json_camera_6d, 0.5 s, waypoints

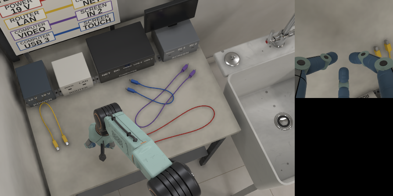R -179 160 1382, -24 41 88, -86 -50 -1, 22, tips 0 -20 146, 16 9 145, -16 9 145. Base. Camera 1454, 1 -36 -93
{"arm": {"position": [-0.179, 0.160, 1.382], "rotation": [-0.441, 0.761, -0.475, -0.864, -0.504, -0.006], "gripper": 0.022, "thumb": [0.000, -0.020, 0.146], "index": [0.016, 0.009, 0.145], "middle": [-0.016, 0.009, 0.145]}, "base": [0.000, 0.000, 0.000]}

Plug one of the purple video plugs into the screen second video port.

{"arm": {"position": [-0.203, 0.073, 1.387], "rotation": [-0.853, -0.039, -0.521, -0.030, -0.992, 0.123], "gripper": 0.026, "thumb": [0.000, -0.022, 0.146], "index": [0.018, 0.010, 0.146], "middle": [-0.018, 0.010, 0.146]}, "base": [0.000, 0.000, 0.000]}
